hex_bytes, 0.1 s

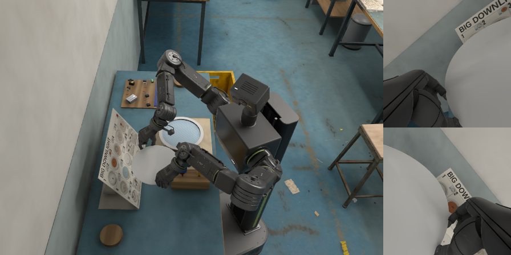R -143 1148 927, 0 100 0, -91 0 -41, 20, tips 12 17 104, 13 62 105, 5 37 63, -9 34 55, -18 33 50. L -53 1147 738, 0 100 0, 91 0 41, 19, tips 13 -17 104, 13 -62 105, 6 -36 62, -8 -33 55, -18 -33 50. Base. Camera 1410, 4 74 68, 100 -5 0

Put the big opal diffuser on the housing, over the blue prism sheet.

800800800800800800F19800800800800800800800800800800800800800800800800800800800800800CF68008008008008008008008008008008008008008008007E07EB807
